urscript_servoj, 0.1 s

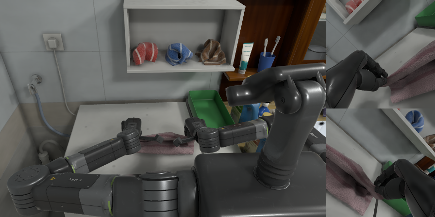R joints 81 9 -96 111 14 -94 92, 473 75 102, 44 1 -90, 89 14 44, 0, tips 15 39 125, 23 51 126, 4 50 126, -13 47 122, -28 49 109. L joints 47 75 -60 130 12 -55 75, 480 293 100, 45 0 -89, -89 1 -45, 0, tips 15 -38 125, 24 -49 125, 4 -50 125, -12 -47 122, -27 -49 109. Torso joints 292. Base. Camera -301 249 786, 81 -7 -58, -6 -100 3
servoj([1.4116, 0.1652, -1.6791, 1.9349, 0.2392, -1.6423, 1.6132]) # right
rq_move(255) # right
set_thumb([0.015, 0.039, 0.125]) # right
set_index([0.023, 0.051, 0.126]) # right
set_middle([0.004, 0.050, 0.126]) # right
set_ring([-0.013, 0.047, 0.122]) # right
set_little([-0.028, 0.049, 0.109]) # right
servoj([0.8169, 1.3064, -1.0501, 2.2680, 0.2062, -0.9546, 1.3115]) # left
rq_move(255) # left
set_thumb([0.015, -0.038, 0.125]) # left
set_index([0.024, -0.049, 0.125]) # left
set_middle([0.004, -0.050, 0.125]) # left
set_ring([-0.012, -0.047, 0.122]) # left
set_little([-0.027, -0.049, 0.109]) # left
set_torso([0.292])
set_base([0.000, 0.000, 0.0000])

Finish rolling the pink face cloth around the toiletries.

servoj([1.3768, 0.1510, -1.7376, 1.9718, 0.1443, -1.6976, 1.6551]) # right
set_thumb([0.018, 0.063, 0.114]) # right
set_index([0.020, 0.038, 0.121]) # right
set_middle([0.005, 0.043, 0.123]) # right
set_little([-0.028, 0.048, 0.109]) # right
servoj([0.7199, 1.3422, -1.0605, 2.3024, 0.0252, -0.9297, 1.4377]) # left
set_thumb([0.017, -0.064, 0.114]) # left
set_index([0.020, -0.036, 0.120]) # left
set_middle([0.005, -0.043, 0.122]) # left
set_base([0.000, 0.000, -0.0002])
